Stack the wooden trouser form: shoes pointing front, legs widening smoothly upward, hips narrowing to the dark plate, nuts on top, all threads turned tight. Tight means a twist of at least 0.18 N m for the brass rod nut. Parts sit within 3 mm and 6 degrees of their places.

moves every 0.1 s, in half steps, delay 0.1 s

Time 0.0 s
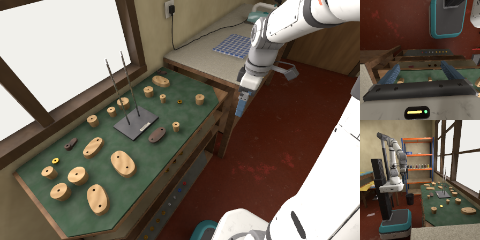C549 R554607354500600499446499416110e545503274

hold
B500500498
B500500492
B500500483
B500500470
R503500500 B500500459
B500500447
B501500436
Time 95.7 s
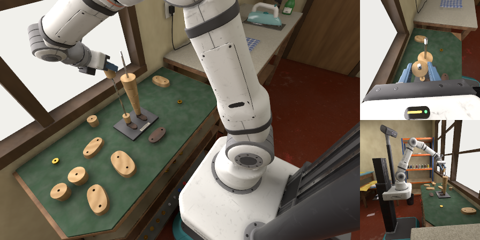C549 R435591387523570567595499469039e503509324

R500614500
R500614500
R500614500
R500614500
R500612500
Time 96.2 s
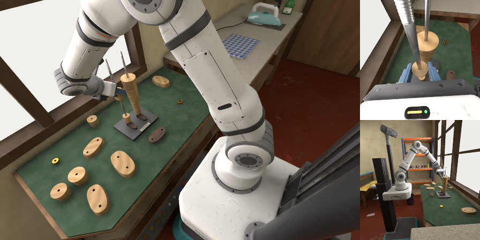C549 R435619387523570567595499469039e491516327

R500608500
R500592500
R500570500
R500540500
R500518500500498500516
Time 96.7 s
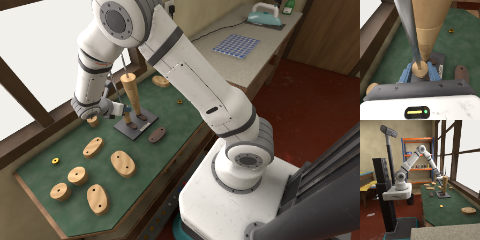C549 R435642387523570567595499469039e478527331

R500504500
R500500500500500500500
R500500500
hold
hold
R491486472
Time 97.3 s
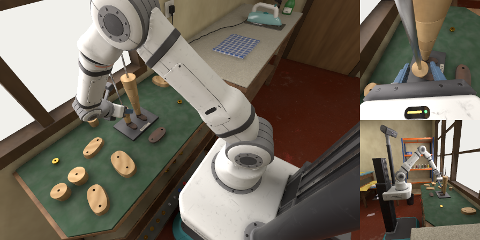C549 R435643387523570567595499469055e477528331

R478474447
R454474435500496500500
R436486451500494500507
R414506480500490500500
R405522505503486500500
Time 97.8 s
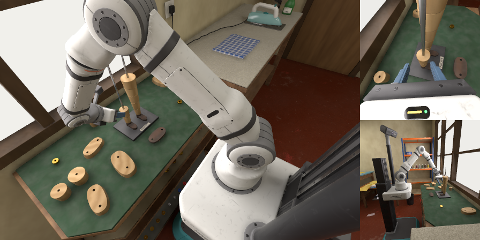C549 R427639377521570568596499471055e475528325

R400532519503482500500
R399534523500480500500
R399532526499476501500
R400530527499474501500
R414526524499474501500
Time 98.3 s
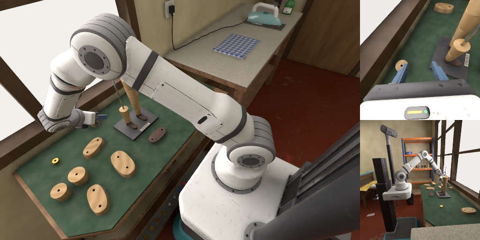C549 R403646380511570570599499485062e464542326

R433520519499478501500
R462512514500486500500
hold
R499500501501498501500
hold
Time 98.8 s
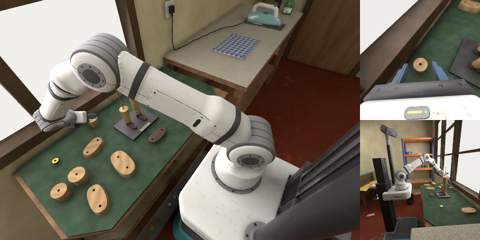C549 R389651384501571571600498500062e459550328

hold
hold
R500526514
R501550528
R500564535
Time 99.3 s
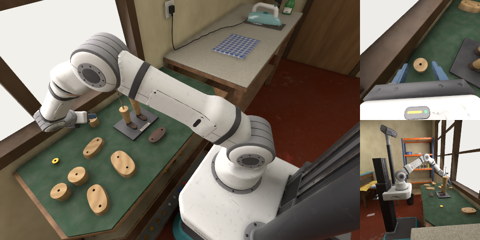C549 R389652385500570571600499500062e459550329

R500554530500500500477
R499532518
R502516510
R500504503
hold
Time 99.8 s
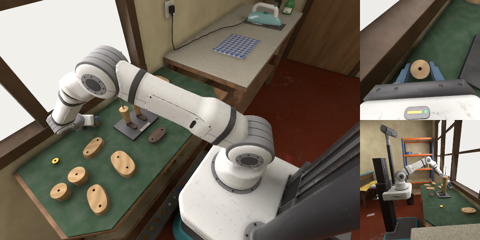C549 R389663391500570571600499500047e455558333

hold
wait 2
R503466500
R506430500499502501500
R516396498499506501500
R527388498500508500500
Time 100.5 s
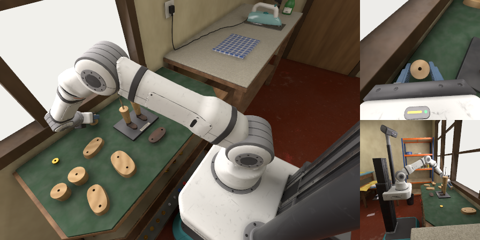C549 R389657391500570571600499500046e458554333

R535384497501512499500
R541384497500514500500
R542384496499514499500
R542384496499514499500
R544384497501514499500
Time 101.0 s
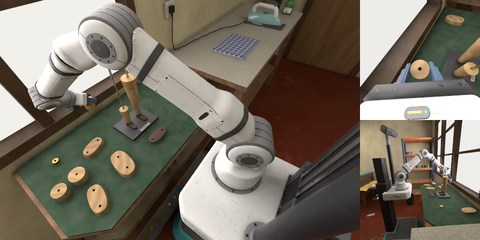C549 R398628391507571570600500491046e469536330

R544384497500514500500
R542384499500514500500
R544384497500514500500
R545386496501514499500
R548386496501514499500
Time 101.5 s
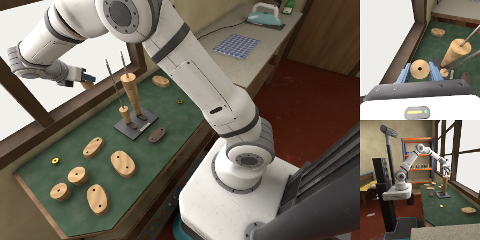C549 R408600390515571569598500479046e483522328

R555390497500512500500
R564396496500510500500
R578406493
R585424492500504500500
R576458495
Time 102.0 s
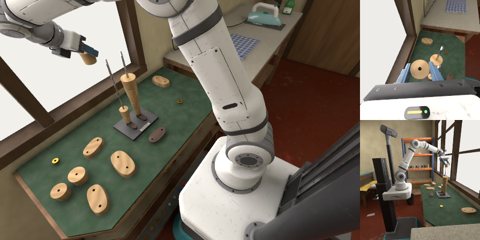C549 R423573389521571568596500470046e498511324

R558492497
R530508498500502497500
hold
hold
R500500500
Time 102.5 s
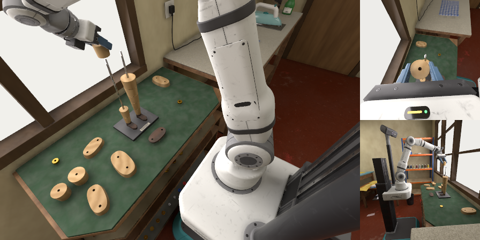C549 R435568388523570567595499469046e509506322

hold
R500502500
R500506500
R500508500
R500510500
R499510499
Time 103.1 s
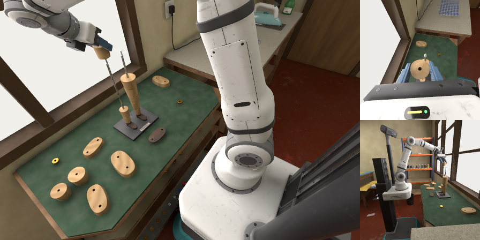C549 R435570388523570567595499469046e509506322

R500510497
R501510499
R500510500
R500508500
hold
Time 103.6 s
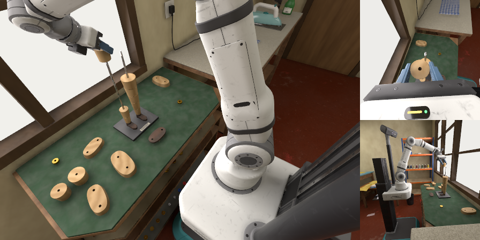C549 R435572387523570567595499469046e508506322

hold
hold
R500520500
R500542500
R500558500
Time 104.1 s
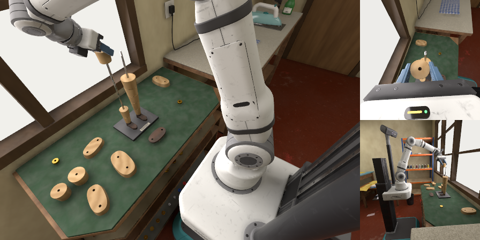C549 R435575387523571567595499469046e508507322

R500560500
R500562500
R500566500
R500584500
R500602500
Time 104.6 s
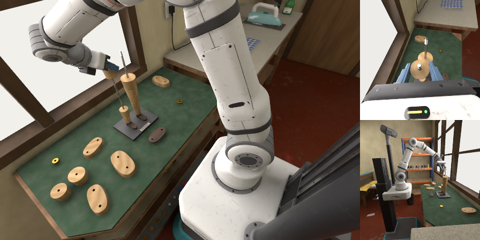C549 R435591387523570567595499469046e503509324

R500616500
R499616499
R499614499
R499610499
R500592500
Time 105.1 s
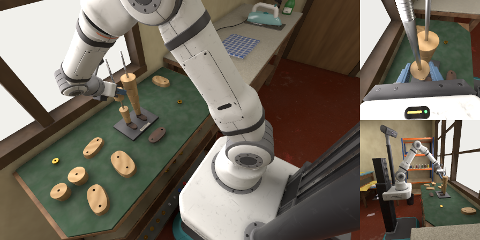C549 R435619387523570567595499469046e491516327

R500570500
R500540500
R500520500500500500515
R500506500
hold
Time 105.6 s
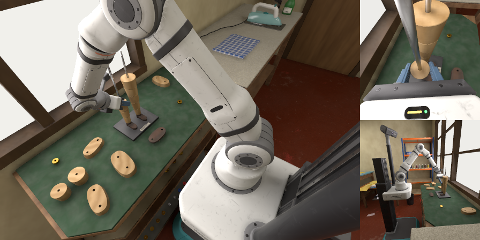C549 R435632387523570567595499469046e483522330

hold
hold
hold
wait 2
R490486469
R478474438500500500507
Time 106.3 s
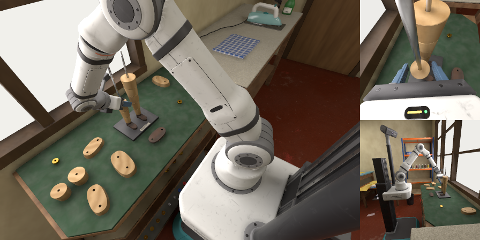C549 R435632387523570567595499469061e483522330

R467472412
R463484408
R456504407
R449520405
R446528406
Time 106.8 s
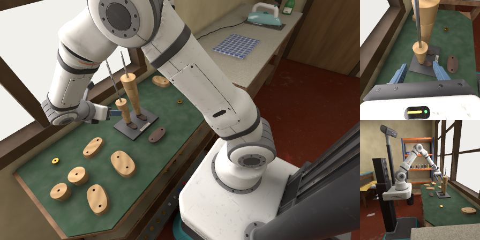C549 R427628368522570568595499469068e481522320

R446530406
R449530405
R447530404
R446530406
R446530406
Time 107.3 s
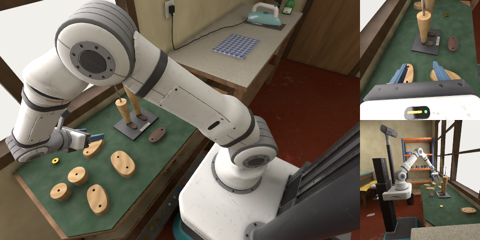C549 R414636344523570568595499469068e470532308

R447530407499498501500
R449530405
R449530405
R446530406
R446530406
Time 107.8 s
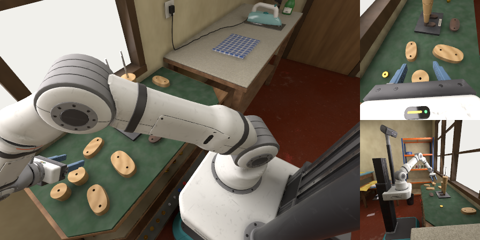C549 R401643321522570568595499470068e461546295

R449528408
R455526419
R464522436
R479512464
R494504486
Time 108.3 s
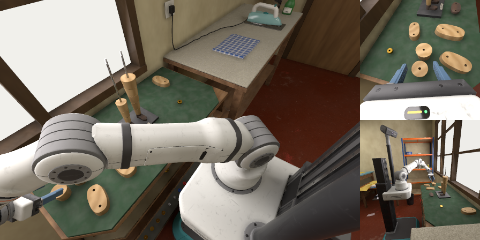C549 R389650299522570568595499470068e455565284

hold
hold
hold
R505526515
R508550529
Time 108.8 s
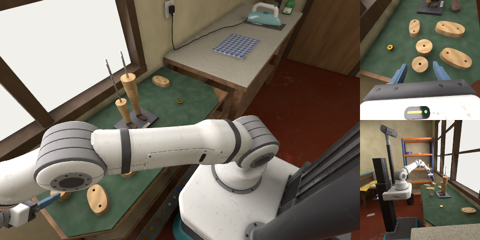C549 R388650298522570568595500470068e454567283

R510564536
R508552529500500500478
R506532517
R503516508
hold
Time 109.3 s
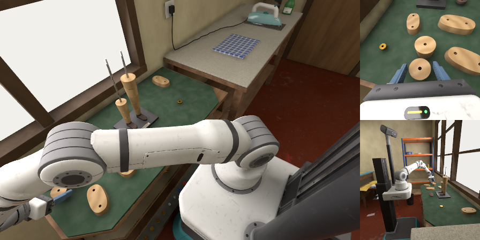C549 R390662304522570568595499470063e452570285

hold
hold
R500500500500500500492
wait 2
R501466501
R503432503500502500500
R503400508500506500500
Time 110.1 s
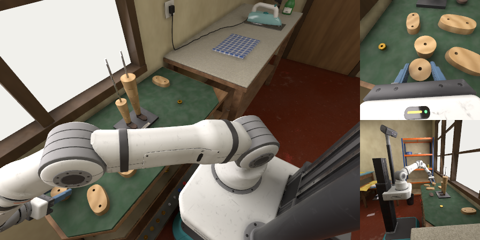C549 R390661305522570568595499470054e452569286

R508396518500510500500
R515394533500510500500
R526398549500510500500
R535404560
R536410567501506499500
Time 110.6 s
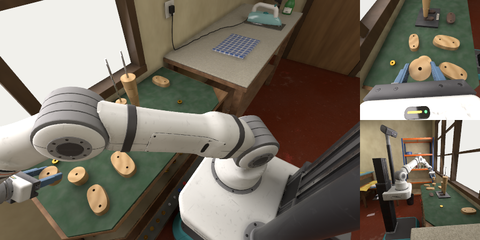C549 R393636311526571566593500464054e458552291

R539414572
R541416574
R542418575500502500500
R542418575
R541420576
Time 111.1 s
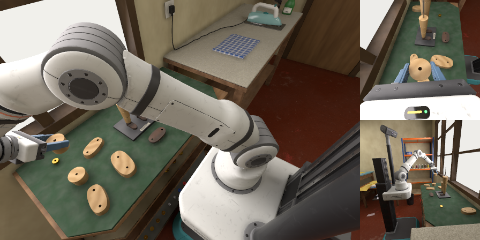C549 R402615328528570565592499461054e470534301

R541420576
R542420575501502499500
R544422576
R545424578500504500500
R544424579
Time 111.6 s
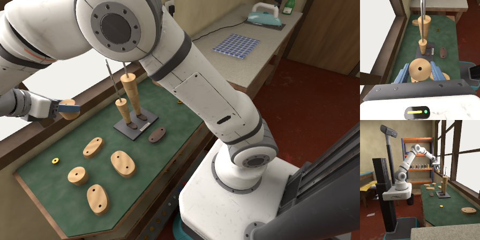C549 R413595347529570565592499460054e483520311

R545426581500504500500
R547430582501504499500
R548432583501506499500
R549434585500508500500
R549440585501508501500
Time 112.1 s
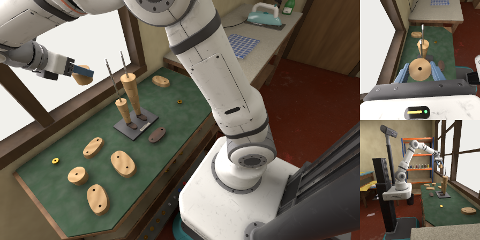C549 R424577368531571563590499457054e495512318

R548450583503508500500
R540476568501508499500
R528498549
R515508525
hold
